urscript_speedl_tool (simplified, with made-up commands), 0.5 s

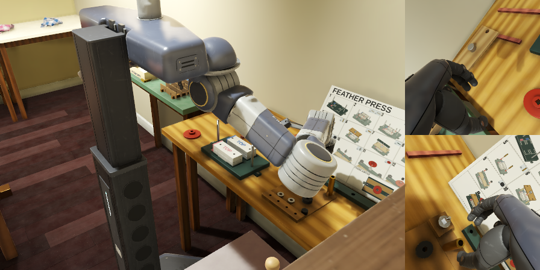R 349 689 977, 0 100 0, 44 0 90, 53, tips 15 13 124, 24 81 125, 7 81 126, -10 40 66, -21 39 60. L -77 604 1455, 1 100 0, -98 1 -17, 52, tips 15 -13 124, 24 -80 125, 6 -80 125, -10 -40 66, -22 -40 59. Base. Camera 807, -2 51 86, 100 3 0

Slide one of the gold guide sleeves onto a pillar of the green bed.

right: speedl(in_tool([-0.011, -0.012, 0.011, 0.00, 0.00, -0.02]), a=5)
right: rq_move(114)
right: set_thumb([0.000, 0.000, 0.000])
right: set_index([0.000, 0.000, 0.000])
right: set_middle([0.000, 0.000, 0.000])
right: set_ring([0.000, 0.000, 0.000])
right: set_little([0.000, 0.000, 0.000])
left: speedl(in_tool([0.000, 0.000, 0.000, 0.00, 0.00, 0.00]), a=5)
left: rq_move(116)
left: set_thumb([0.000, 0.000, 0.000])
left: set_index([0.000, 0.000, 0.000])
left: set_middle([0.000, 0.000, 0.000])
left: set_ring([0.000, 0.000, 0.000])
left: set_little([0.000, 0.000, 0.000])
set_base([0.000, 0.000, 0.000])
